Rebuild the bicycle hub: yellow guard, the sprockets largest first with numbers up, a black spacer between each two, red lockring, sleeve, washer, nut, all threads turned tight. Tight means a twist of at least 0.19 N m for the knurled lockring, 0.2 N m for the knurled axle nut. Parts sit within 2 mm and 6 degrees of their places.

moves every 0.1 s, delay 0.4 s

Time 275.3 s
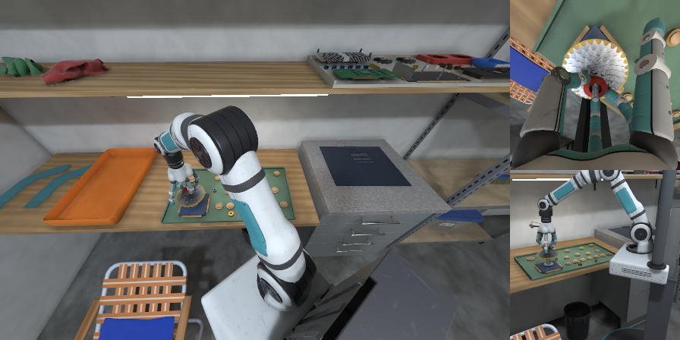C545 R420656376500600500597500477035t500475646i598468641m515521646r486521646l411471645e486545315

R502500500500485500500t500499500m500501500r500501500
R502500500500464500500i499500501m501501500r499501500
R502499500500452501500t500496500i500500501m503503500r498503500
R502499500500448501500i499500501m502503500
R501499500500447500500i501500499l498499499
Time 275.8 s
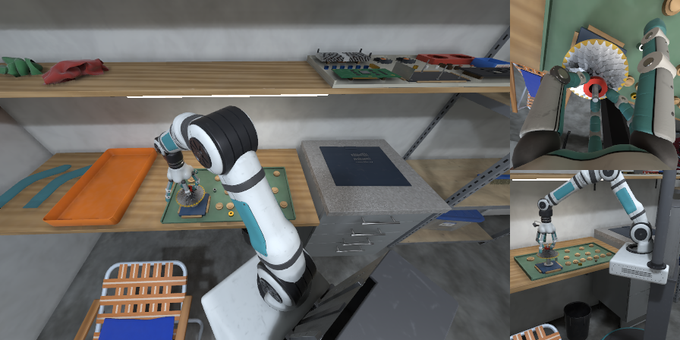C545 R420656376500600500592500461039t500473646i598468641m516523646r484522646l411471646e486545315

R501499500500448500500i507498495m501501500r499501500l488496493
R501499500500448500500t500499500r499501500l483495489
R502499499500448500500i509497493r499501500l484495489
R501499499500447501500i506498495l489496491
R501499500500447501500l492497493
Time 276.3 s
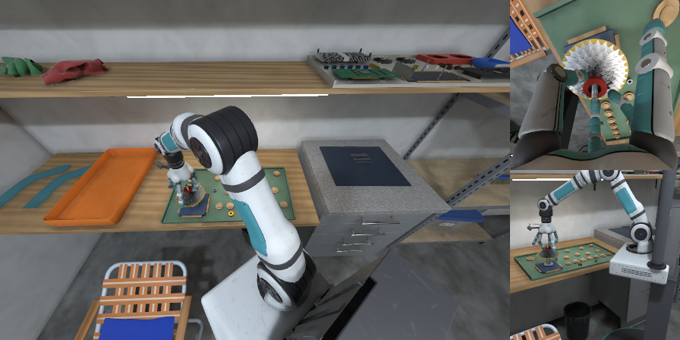C545 R420656376500600500590500543046t500469646i598468641m518525647r483525646l410470645e486545315

R502499500500448500500r499500500l494498495
R502499500500448500500i504499497
R501499500500448500500i504499497
R501499500500448500500i504499497
R501499500500448500500i504498496
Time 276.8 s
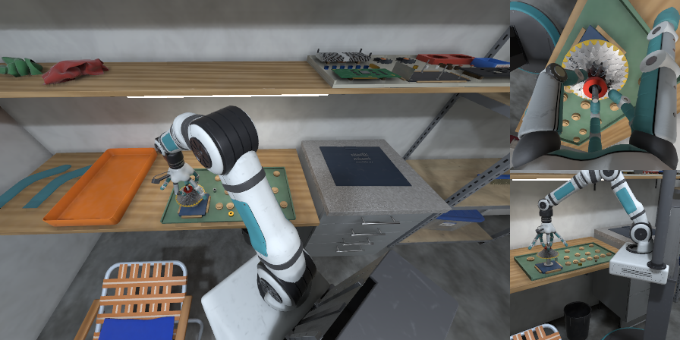C545 R421656376500600500505500600048t500468646i606466635m519526647r482526647l389464631e486545315

R501499500500447500500
R501499500500447500500
R501499499500448500500
R502499499500448500500
R502499500500448500500
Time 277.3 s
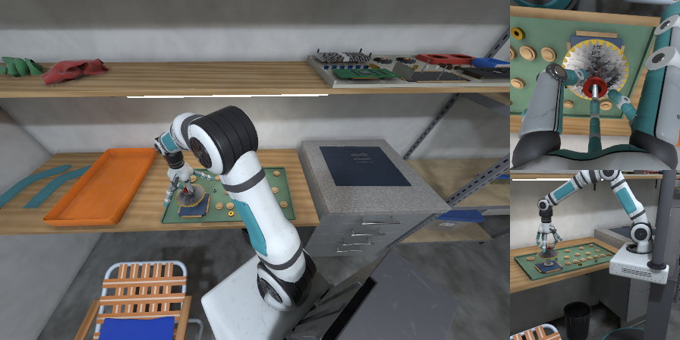C545 R420656376500600500427500568048t500468646i611464631m519526647r481526647l387463629e486545315

R501499500500448500500
R501499500500448500500
R501499500500447501500
R502499500500447501500
R502499500500448500500
